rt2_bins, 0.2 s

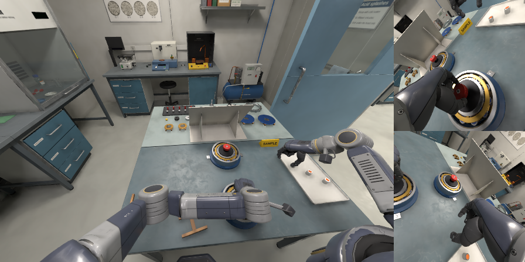R 460 -456 173, 0 0 -100, 82 58 0, 28, tips 15 17 124, 15 76 126, 6 43 74, -10 40 66, -21 39 59. L 342 -230 92, 0 1 -100, -94 34 0, 19, tips 15 -25 123, 14 -74 124, 6 -44 69, -10 -40 61, -21 -39 55. Base. Camera 116 -9 682, 75 -6 -65, -8 -100 0

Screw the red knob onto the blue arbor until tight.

0 128 128 128 128 128 128 182 128 128 128 128 128 128 128 128 128 128 128 128 128 128 128 128 128 128 128 128 128 244 127 129 129 128 129 128 128 128 126 128 128 126 128 128 127 128 128 128
